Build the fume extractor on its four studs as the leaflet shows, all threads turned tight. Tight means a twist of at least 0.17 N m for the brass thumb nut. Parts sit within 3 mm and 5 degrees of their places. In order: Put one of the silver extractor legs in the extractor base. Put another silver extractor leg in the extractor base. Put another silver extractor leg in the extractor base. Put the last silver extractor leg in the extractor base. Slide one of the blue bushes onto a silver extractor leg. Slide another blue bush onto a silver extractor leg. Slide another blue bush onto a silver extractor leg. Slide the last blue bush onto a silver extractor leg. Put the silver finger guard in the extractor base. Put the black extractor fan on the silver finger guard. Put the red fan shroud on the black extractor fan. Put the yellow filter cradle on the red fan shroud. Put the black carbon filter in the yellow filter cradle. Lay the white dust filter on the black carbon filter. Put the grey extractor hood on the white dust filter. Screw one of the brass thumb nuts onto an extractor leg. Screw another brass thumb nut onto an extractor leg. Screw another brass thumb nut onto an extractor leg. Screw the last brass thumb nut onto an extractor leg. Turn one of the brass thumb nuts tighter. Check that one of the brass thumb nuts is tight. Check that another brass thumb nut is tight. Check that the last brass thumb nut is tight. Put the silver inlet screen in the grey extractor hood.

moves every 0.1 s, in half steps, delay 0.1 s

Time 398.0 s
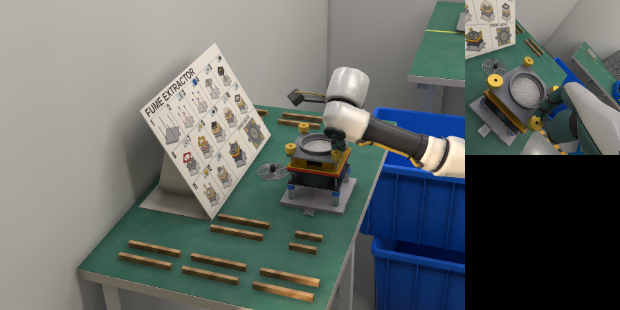C530 R548683567501600501514499599000t506551618i523556626m509554625r490543556l478541551e614666519

R488502488t508492503i500499498m498498497r500500503l501499503
R490502488498494500500t509477506i501511500m499512500r500498507l501498507
R490502488498492502500t508472507i501513500m500516500r500497508
R490502490498470502500t510467508i500513500r500498506
R488504492496436501500t513466508i499507500r500499503l500500502
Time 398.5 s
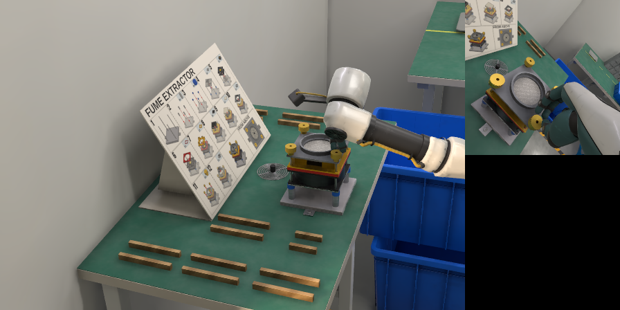C530 R547682566500600501506499600015t506538620i525568626m507569625r490540564l479539558e616666518

R493508495498408498500t514470505i499502500m499502500r500500502l500500502
R498502500500398500500t505492501
R504498501500394500500t499506499
R504496499500394502500t496511499
R503496495500394502500
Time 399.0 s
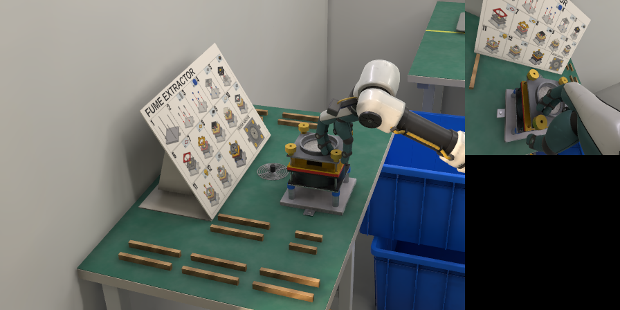C530 R547684565501600500427500569036t517519625i524571626m506570625r490540566l479539560e633671529

R501496494500394502500
R499496496498396500500
R501496496498396500500
R501496496498396500500
R503496495498396500500
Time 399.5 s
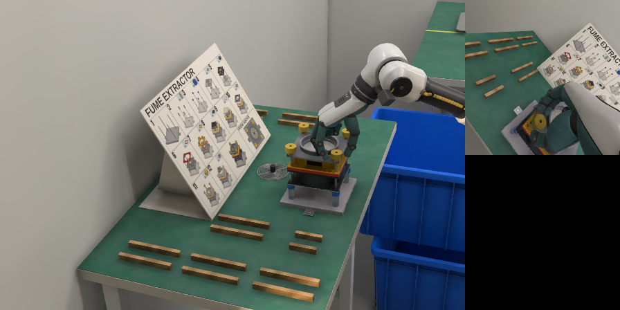C530 R547684565501600501403501475033t515523624i524571626m506570625r490540566l479539560e645661563

R502494498498418500500
R500494498498458500500
R499496496498486500500
hold
Rt500504500i500494500m500496500
